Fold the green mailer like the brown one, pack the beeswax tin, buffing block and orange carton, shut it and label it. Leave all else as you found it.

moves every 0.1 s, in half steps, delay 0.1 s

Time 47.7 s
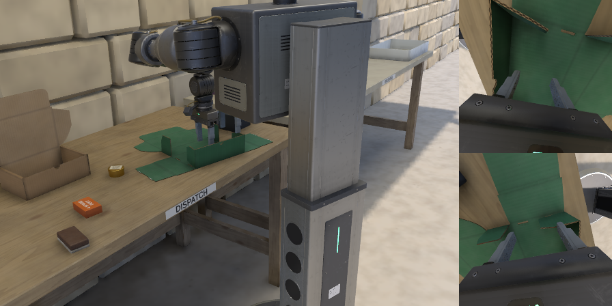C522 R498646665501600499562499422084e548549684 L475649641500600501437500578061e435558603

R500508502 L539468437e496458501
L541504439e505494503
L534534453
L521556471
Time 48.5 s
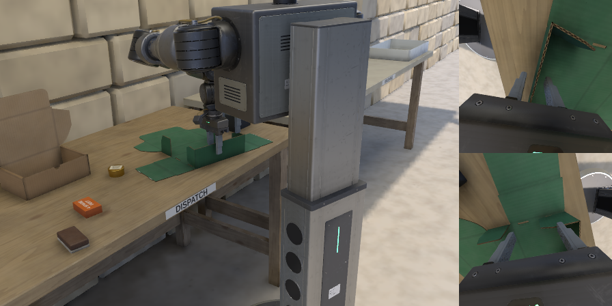C522 R497646665501600499562499422084e548549684 L484655627500600500437500578037e435557604

hold
hold
L500500500500500500464
hold
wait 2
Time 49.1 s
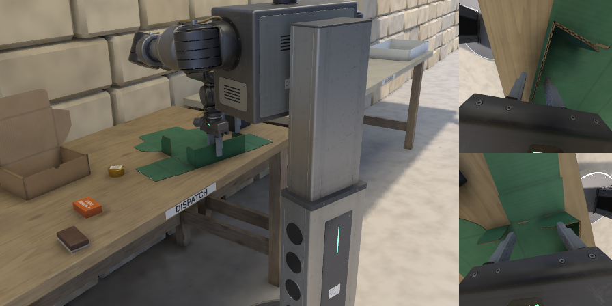C522 R497646665500600499562499422084e548549684 L484656627500600500437500578036e436559603

hold
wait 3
L500502500
L500508500
L500516500
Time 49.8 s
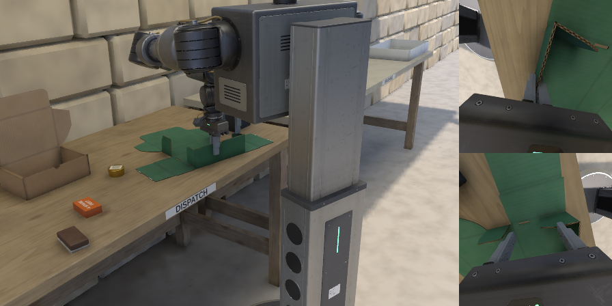C522 R498647665500600499562499422084e548549684 L484656627500600500437500578003e436559603

hold
hold
hold
R493494507
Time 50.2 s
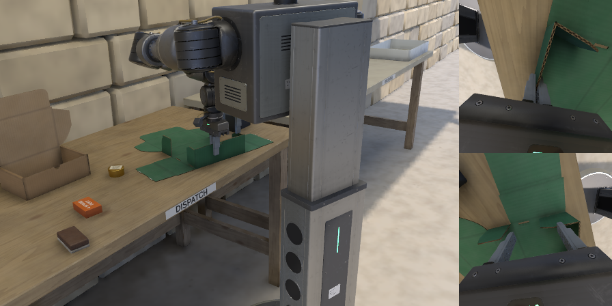C522 R498647665500600500562500422084e548549684 L484656627500600501437499578003e436559603

R485484519
R464474544e480472494
R446474568
R435484582
